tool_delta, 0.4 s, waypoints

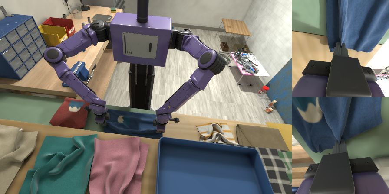R -216 864 499, 1 100 5, -11 5 -99, 4. L 136 865 458, 1 100 6, 11 -6 99, 4. Base. Camera 1686, 5 76 65, 100 -6 0

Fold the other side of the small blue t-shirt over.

R499469446513500500499 L500531446487499500499 B500500500
